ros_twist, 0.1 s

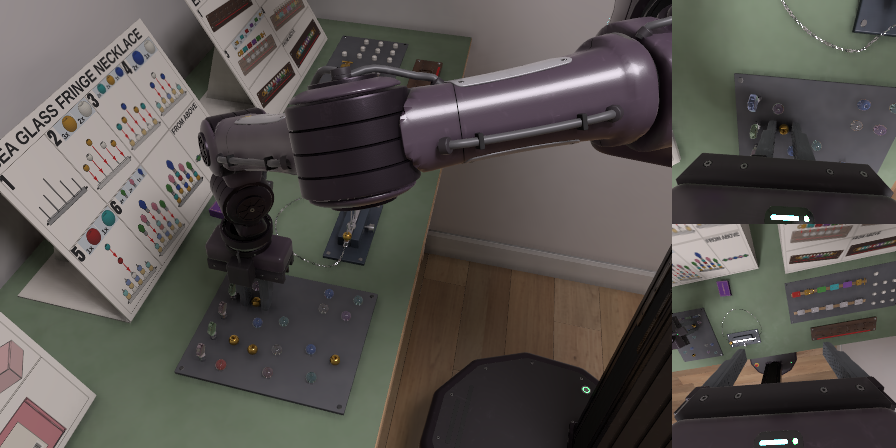R 539 -165 361, 0 0 -100, 0 -100 0, 110. L 521 241 14, 0 0 -100, -100 -9 0, 21. Camera 206 757 724, 25 -68 -68, -94 -35 1

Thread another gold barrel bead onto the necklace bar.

right_twist: {linear: {x: 0.000, y: 0.000, z: 0.000}, angular: {x: 0.00, y: 0.00, z: 0.00}}
right_gripper: {position: 0.110}
left_twist: {linear: {x: 0.003, y: 0.002, z: -0.001}, angular: {x: 0.00, y: 0.00, z: 0.00}}
left_gripper: {position: 0.000}
